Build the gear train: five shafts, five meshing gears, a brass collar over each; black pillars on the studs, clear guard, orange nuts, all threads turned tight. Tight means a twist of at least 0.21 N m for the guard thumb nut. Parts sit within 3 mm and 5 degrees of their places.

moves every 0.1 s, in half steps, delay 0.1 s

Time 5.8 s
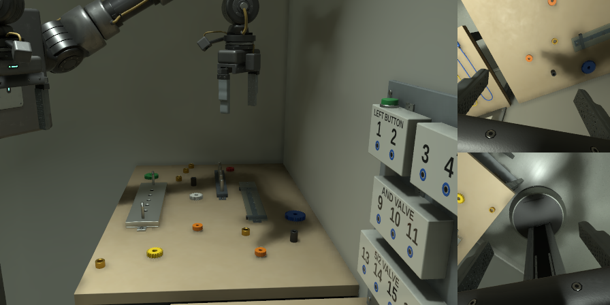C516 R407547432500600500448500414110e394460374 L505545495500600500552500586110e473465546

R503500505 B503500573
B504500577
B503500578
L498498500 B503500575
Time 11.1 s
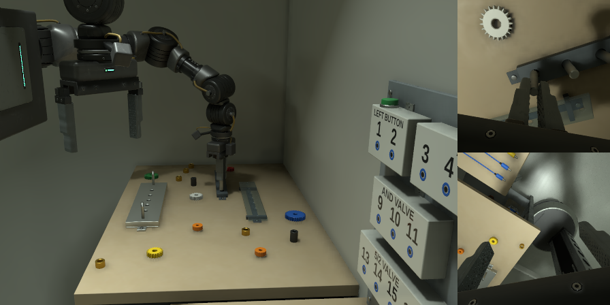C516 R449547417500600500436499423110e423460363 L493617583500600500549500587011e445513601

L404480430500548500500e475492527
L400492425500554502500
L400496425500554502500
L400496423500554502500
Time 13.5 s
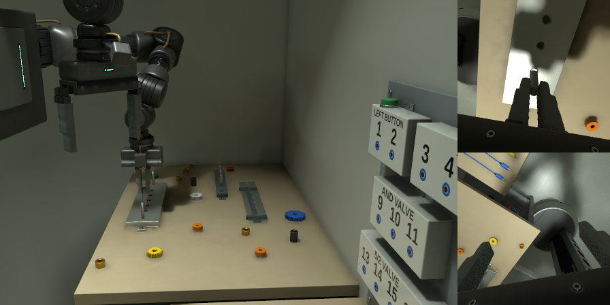C516 R449547417500600500436500423110e423460363 L439614540500600500600500505011e451514592

hold
hold
hold
hold
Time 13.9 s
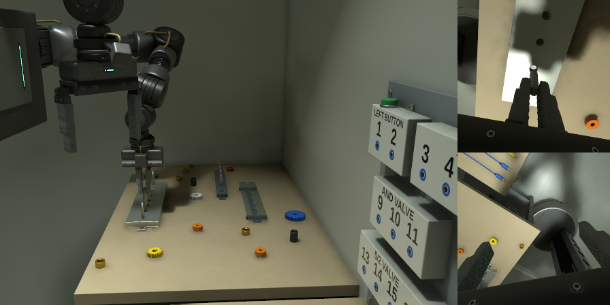C516 R449547417500600500436500423110e423460363 L439614539500600500600500505011e451514591

L498500500
hold
L498500501
hold
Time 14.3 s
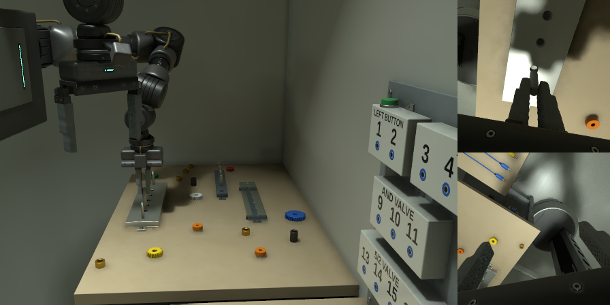C516 R449547417500600500436500423110e423460364 L439614539500600500600500505011e451515591

hold
L500500500
L500502500
L500516498
L502528499
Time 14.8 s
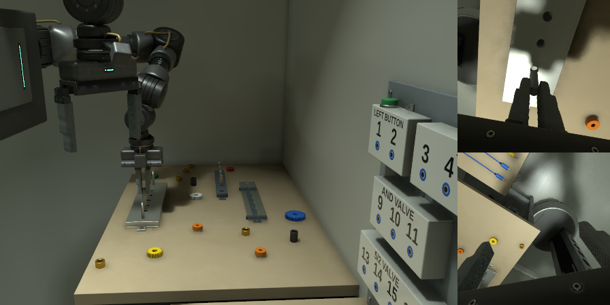C516 R449547417500600500436500423110e423460364 L439614540500600500600500505011e451515591

L502532499
L500528500
L500526500
L500524500
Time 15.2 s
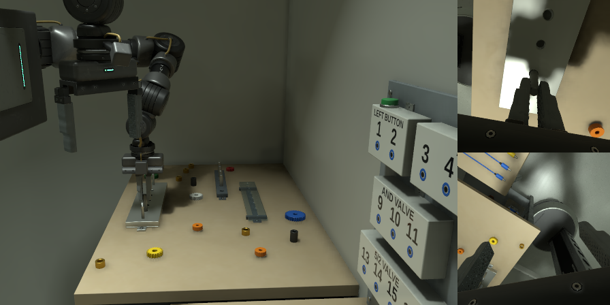C516 R449547417500600500436500423110e423460363 L439619539500600500600500505011e451519591

L500516500
hold
hold
hold
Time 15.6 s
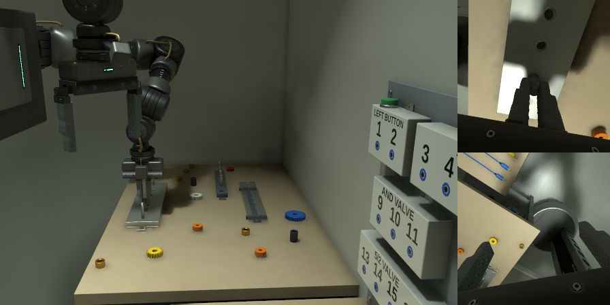C516 R449547417500600500436500423110e423460363 L439622539500600500600500505011e451522591

L500504500500500500510
hold
hold
hold
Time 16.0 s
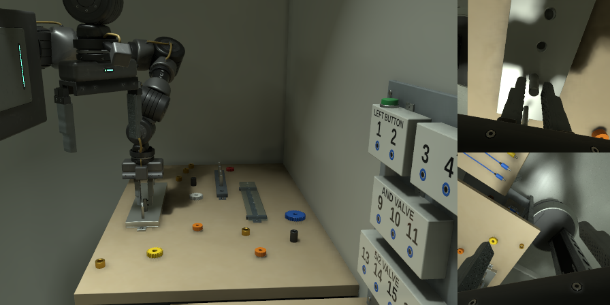C516 R449547417500600500436500423110e423460363 L439623539500600500600500505021e451522591

L500496500
L500482500
L503464503e501466504
L521450522e488448524
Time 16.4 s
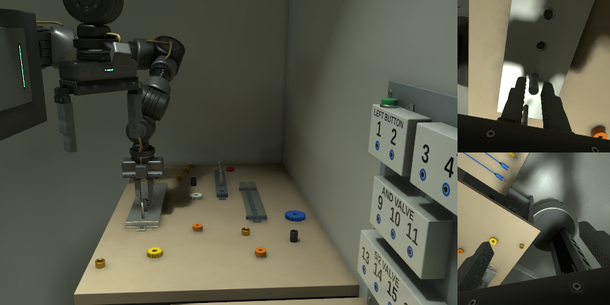C516 R449547417500600500436500423110e423460363 L440621539500600500600500505021e451521591

L542448544500500500506
L564464566
L575484579
L581498585
